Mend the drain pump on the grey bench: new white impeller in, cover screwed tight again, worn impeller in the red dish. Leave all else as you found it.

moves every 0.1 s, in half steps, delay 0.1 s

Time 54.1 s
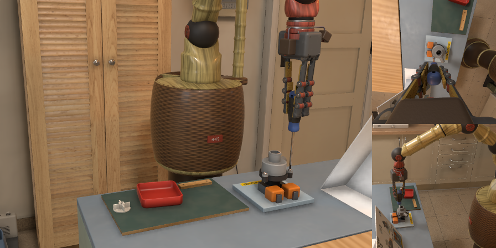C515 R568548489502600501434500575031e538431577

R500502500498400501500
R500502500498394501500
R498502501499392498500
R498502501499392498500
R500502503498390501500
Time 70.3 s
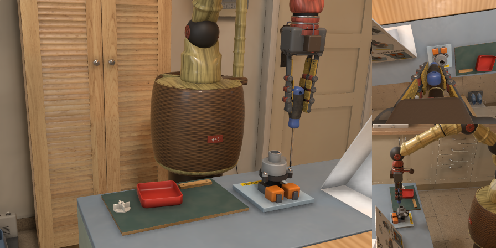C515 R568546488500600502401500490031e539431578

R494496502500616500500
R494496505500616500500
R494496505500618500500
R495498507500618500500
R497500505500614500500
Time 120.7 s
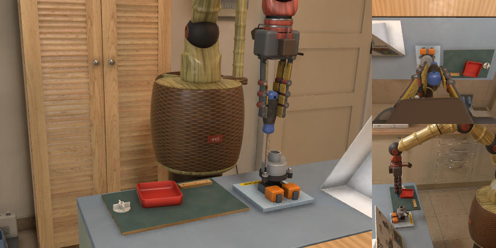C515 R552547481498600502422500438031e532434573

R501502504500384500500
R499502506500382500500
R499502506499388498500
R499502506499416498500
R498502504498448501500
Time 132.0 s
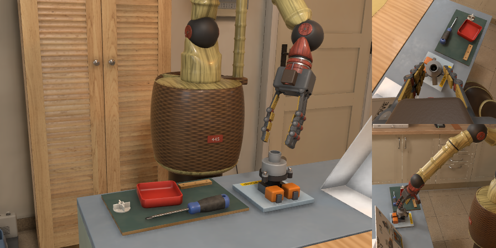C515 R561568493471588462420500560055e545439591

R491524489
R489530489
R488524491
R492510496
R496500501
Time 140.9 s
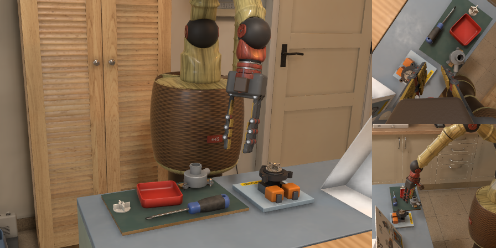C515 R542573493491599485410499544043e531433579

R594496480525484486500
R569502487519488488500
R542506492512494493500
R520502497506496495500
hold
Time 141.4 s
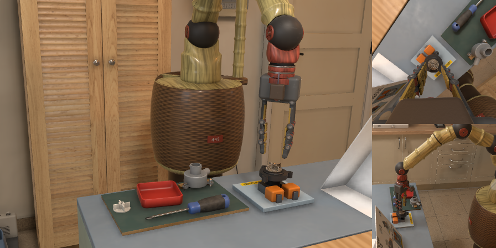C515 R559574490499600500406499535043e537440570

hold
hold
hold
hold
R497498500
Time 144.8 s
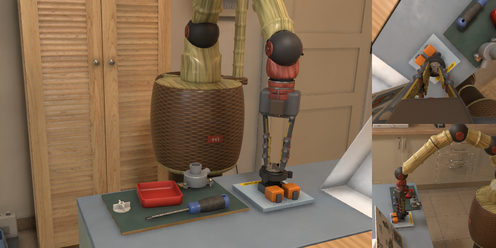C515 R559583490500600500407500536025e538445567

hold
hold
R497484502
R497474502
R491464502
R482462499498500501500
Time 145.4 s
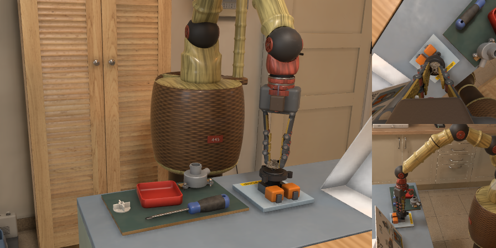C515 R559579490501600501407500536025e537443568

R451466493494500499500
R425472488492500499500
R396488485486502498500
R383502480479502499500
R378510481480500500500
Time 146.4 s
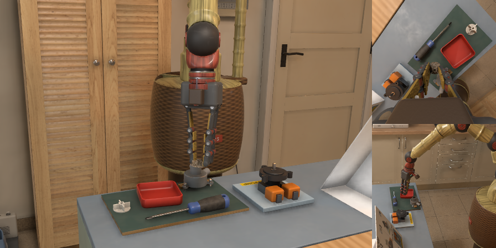C515 R505580481500600490407504536025e511442567

R400526486518500501500
R416532490511500501500
R444530496
R470524498
R490512500
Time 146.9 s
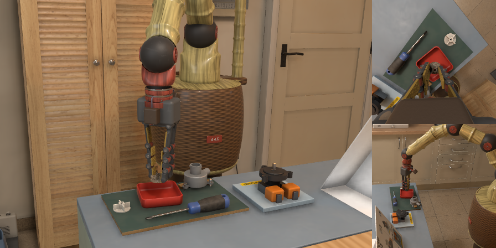C515 R485588478500600500407500536025e500453559

hold
R501496502500500500500
hold
hold
hold
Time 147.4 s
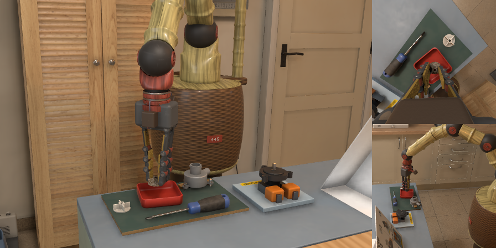C515 R485589478500600500407500536025e500454558

hold
hold
hold
R502496503
R505496503
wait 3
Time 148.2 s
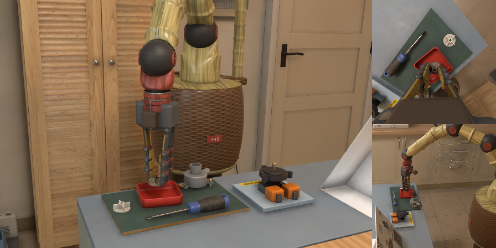C515 R486589478500600500407500536025e500453558

R500518503
R500538503
R502546503
R501536502
R502518503
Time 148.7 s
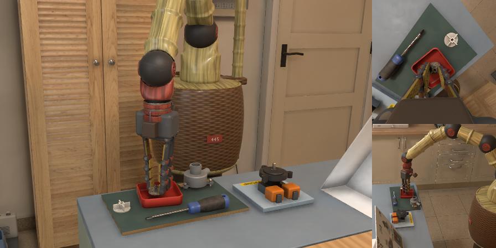C515 R485597478500600501407500536025e500459555

R501502504
hold
hold
hold
hold
R501498502500500500517
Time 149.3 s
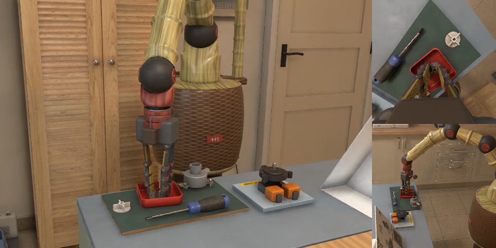C515 R485599478500600501407500536025e500459555

hold
hold
hold
hold
hold
hold
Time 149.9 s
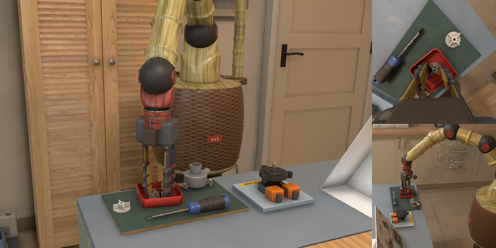C515 R485599478500600501407500536042e500460555

hold
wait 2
R501478502
R498456501
R488440494498498501500
R473442485500496500500
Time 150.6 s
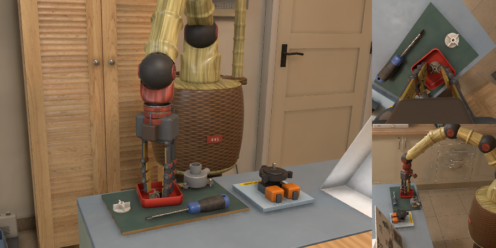C515 R485593478500600500407500536042e500455557

R450460465500494500500
R432484452500494500500
R431504450500494500500
R442514459500494500500
R463516476
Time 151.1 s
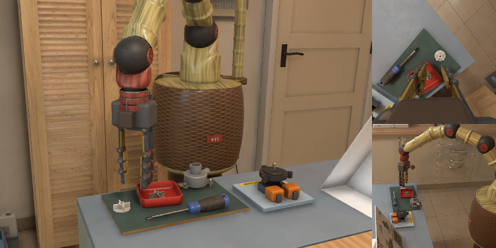C515 R470588467500600501405500531042e491464552

R479512489498496501500
R490506497
R498500501498500501500
hold
hold
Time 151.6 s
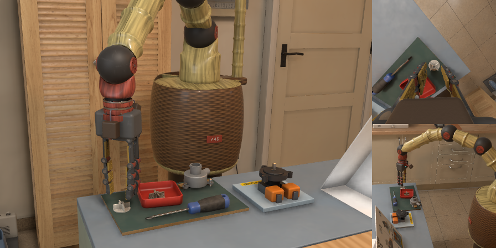C515 R465591464500600501404500529042e490468551

hold
hold
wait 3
R504516505500504500500
R505534506500508500500
R505540506
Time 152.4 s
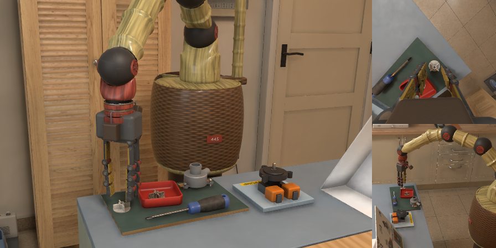C515 R466595464500600501405500532042e490470550

R502528503
R501514504
R501500504
hold
R502496503500500500477
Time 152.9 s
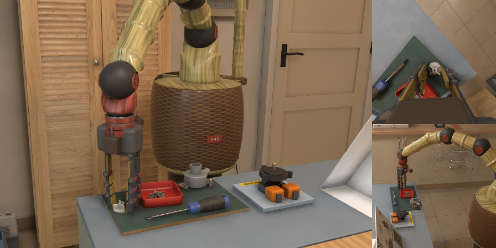C515 R466599464500600500405500532042e489472549

R501496502
hold
hold
hold
hold
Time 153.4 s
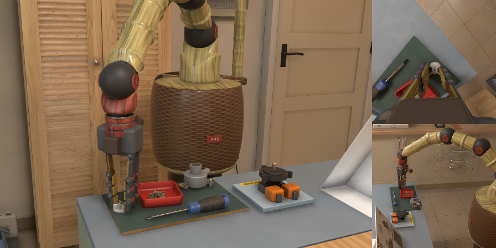C515 R466599464500600501405500532026e489472549

hold
hold
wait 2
R501472502
R502448503
R515426506498502501500
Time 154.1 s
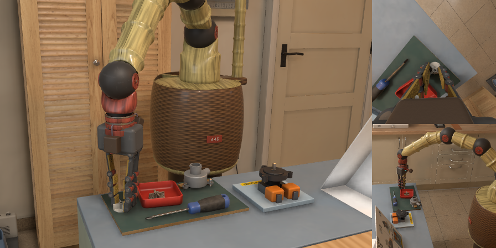C515 R466596464500600500405500532025e490469550

R531426514498502501500
R560434519493502501500
R588450525488502501500
R609464529480502503500
R617472533474504503500
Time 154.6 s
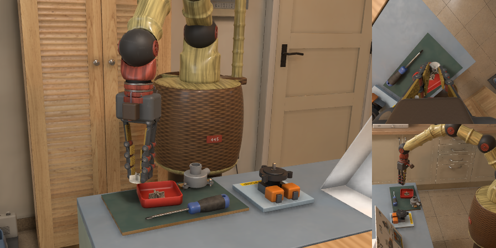C515 R478582467499600494406501534025e497454558

R620478536473504498500
R618480534476502496500
R618482534486500495500
R620482533498500494500
R623482533512500493500
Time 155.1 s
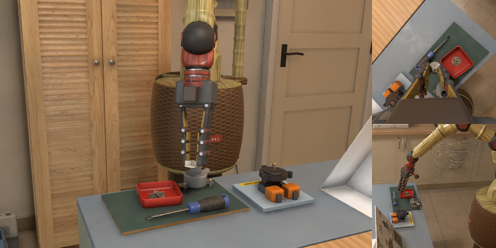C515 R511576476498596473407508535025e514438572

R622484536523498494500
R621484537530498497500
R620486536530498499500
R608496535526500500500
R592506530518500501500
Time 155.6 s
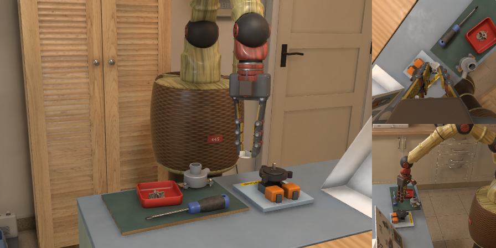C515 R547573486500600493407503536025e532439571

R563514519
R535518513504500499500
R512512506
R501502502
hold
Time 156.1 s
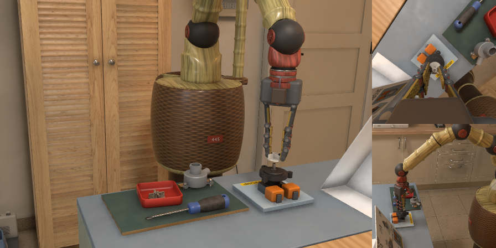C515 R559577490500600500407500536025e537442569

hold
hold
hold
R496496501
R494496499
hold
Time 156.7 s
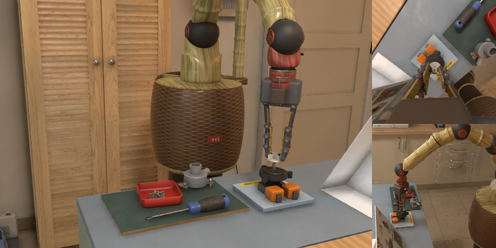C515 R559576490500600500407500536025e537442569

hold
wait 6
R500502503
R500508503500498500500
R498510504
R497506502
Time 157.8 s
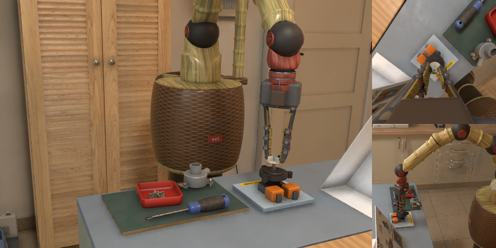C515 R559578490500600500406500535025e537443569

R497504502
R498504501
R500506503
R500506503
hold
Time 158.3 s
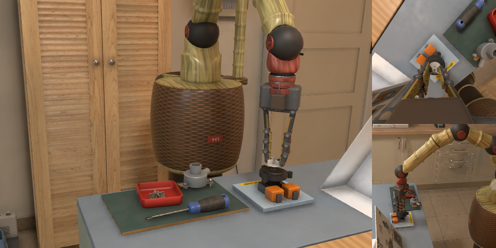C515 R559580490500600500406500535025e538444568

R497498502502500499500
hold
hold
R498504504
R498512504
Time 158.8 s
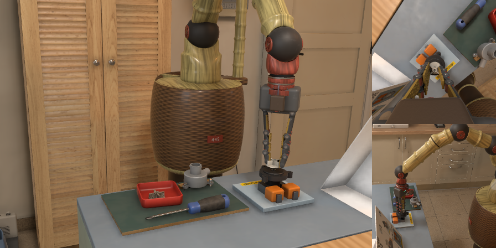C515 R559581490501600500406500535025e537444567

R498516504
R498514504
hold
R498504504
hold
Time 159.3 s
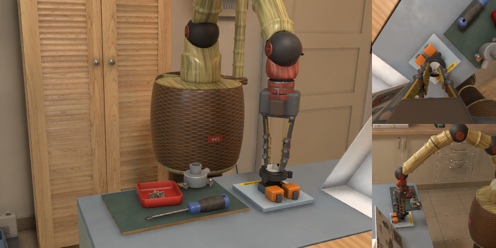C515 R559583490500600500406500535025e538445567

hold
R498502504500500500517
R498498504
hold
hold
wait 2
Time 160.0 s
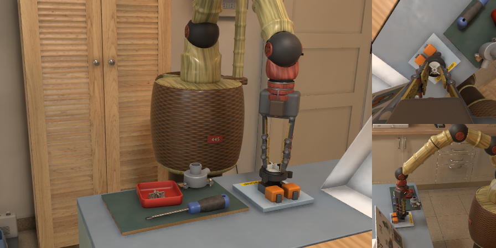C515 R559584490500600500406500535040e538445567

hold
hold
hold
R496470501500500500512
R488446504497502502500
R460438514488506504500
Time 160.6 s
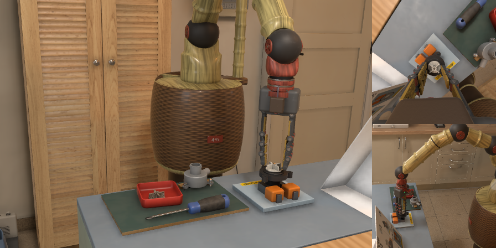C515 R558578490500600499407500536042e537442569

R427450527479510509500
R394468537470516513500
R375490542465520517500
R378504542466520519500
R388510539469520519500
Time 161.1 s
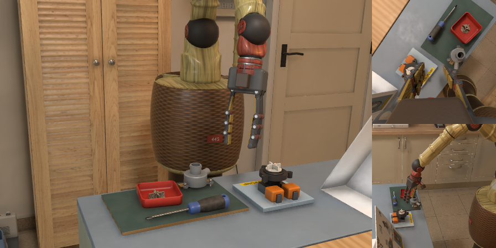C515 R531572499486595474413501549054e527429587

R403518532474518518500
R414526527478516517500
R437532511485510514500
R466534496
R487524490
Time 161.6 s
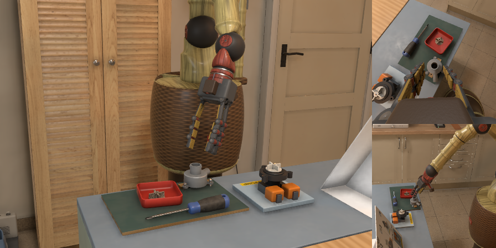C515 R512578504472588461419500558054e523435596

R496510495
hold
hold
hold
hold
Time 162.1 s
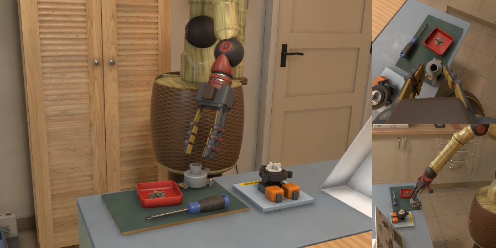C515 R511581503471587461419500559054e523438594

hold
hold
R500498503
R500498503
hold
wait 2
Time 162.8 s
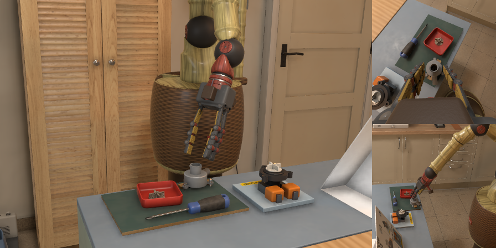C515 R512581503471587461419500559054e523438594

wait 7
R500496503
hold
hold
hold
R493514495500502500487
R489528489
R489532489
R491522489
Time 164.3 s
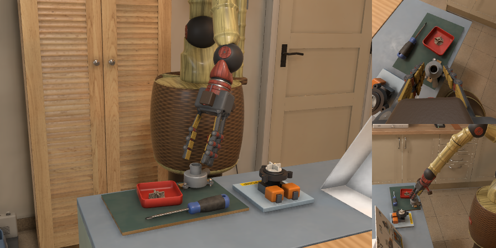C515 R510586501471588461420499559054e523442590

R495510497
hold
R500496503
R500496503499498498496
hold
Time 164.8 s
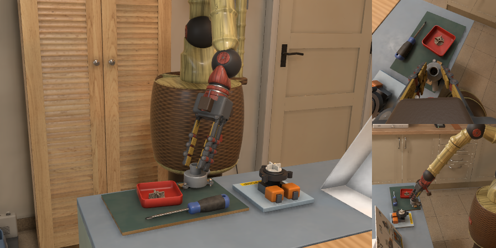C515 R509588500472587461419500559038e522444590

R500498500500500500500
R500498500
R500496500500500500497
R500496503
R500496503500500500490
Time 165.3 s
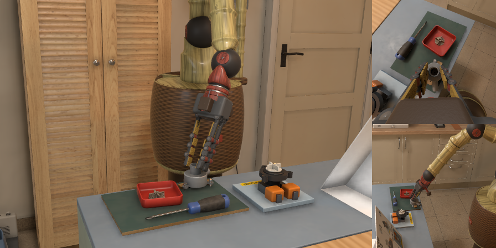C515 R509588500472588461419500559034e522444590

hold
hold
hold
hold
hold
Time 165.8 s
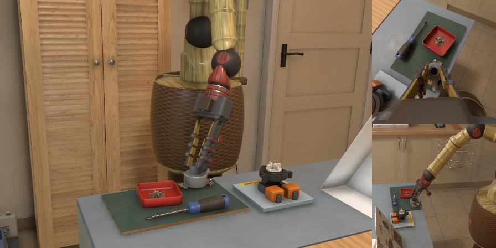C515 R509588500472588461419500559029e522444589

R500488503
R500478503
R498464501
R500456503
R501438502
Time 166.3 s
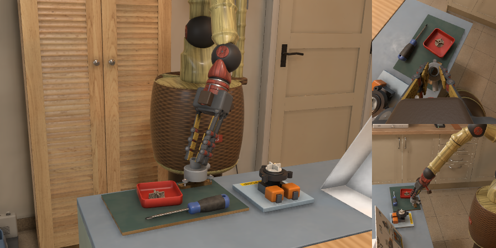C515 R509583500472587461419500559029e522441591

R507426499
R531428494
R558440490
R582458484
R595474482502500499500
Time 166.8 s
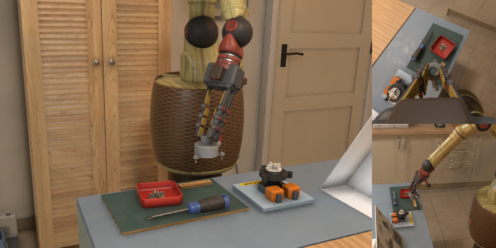C515 R521565498471588461419500559029e526430596

R601484479
R602488481
R602494481
R598502482499502498500
R584516485
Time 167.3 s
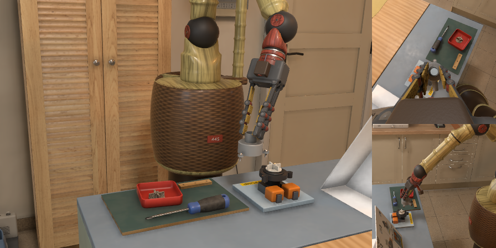C515 R549564492471588462420500560029e539434591

R565526489
R538528493
R512522499499500498500
R498512501
hold
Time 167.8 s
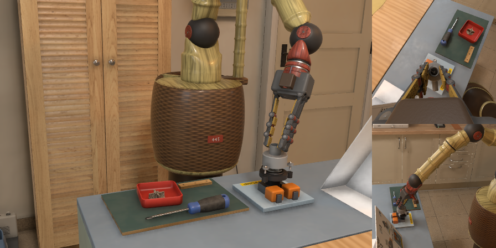C515 R559571490471588462420500560029e545439587

hold
hold
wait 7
R496496501
hold
hold
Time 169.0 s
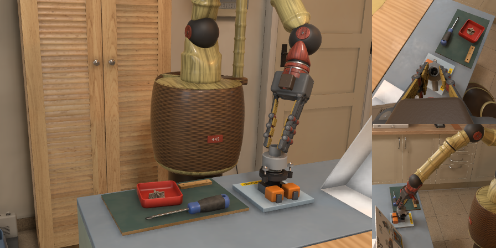C515 R559571490471588462420500560029e545439587

hold
R498498501
R498500501503500500500
R498500501
R498498501
hold
